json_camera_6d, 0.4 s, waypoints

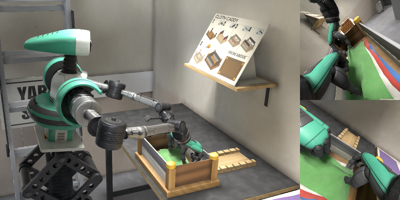R 172 267 1562, -12 90 42, 92 -6 38, 31, tips 15 24 124, 23 69 125, 6 70 125, -10 40 66, -22 39 60. L 125 242 1672, 14 97 20, -46 -12 88, 37, tips 15 12 123, 20 -36 72, 6 -43 74, -10 -40 66, -22 -39 61. Base. Camera 1660, 2 -94 -34
{"right": {"position": [0.172, 0.267, 1.562], "rotation": [-0.367, -0.433, 0.823, 0.923, -0.059, 0.380], "gripper": 0.031, "thumb": [0.015, 0.024, 0.124], "index": [0.023, 0.069, 0.125], "middle": [0.006, 0.070, 0.125], "ring": [-0.010, 0.040, 0.066], "little": [-0.022, 0.039, 0.060]}, "left": {"position": [0.125, 0.242, 1.672], "rotation": [-0.877, 0.215, -0.430, -0.460, -0.115, 0.881], "gripper": 0.037, "thumb": [0.015, 0.012, 0.123], "index": [0.020, -0.036, 0.072], "middle": [0.006, -0.043, 0.074], "ring": [-0.010, -0.040, 0.066], "little": [-0.022, -0.039, 0.061]}, "base": [0.000, 0.000, 0.000]}

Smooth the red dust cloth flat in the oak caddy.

{"right": {"position": [0.154, 0.168, 1.496], "rotation": [-0.375, -0.399, 0.836, 0.921, -0.061, 0.384], "gripper": 0.031, "thumb": [0.015, 0.024, 0.124], "index": [0.024, 0.070, 0.125], "middle": [0.006, 0.070, 0.126], "ring": [-0.010, 0.040, 0.066], "little": [-0.021, 0.039, 0.060]}, "left": {"position": [0.125, 0.236, 1.670], "rotation": [-0.877, 0.215, -0.430, -0.460, -0.115, 0.881], "gripper": 0.036, "thumb": [0.015, 0.013, 0.123], "index": [0.020, -0.035, 0.072], "middle": [0.006, -0.043, 0.074], "ring": [-0.010, -0.040, 0.066], "little": [-0.022, -0.039, 0.061]}, "base": [0.000, 0.000, 0.000]}
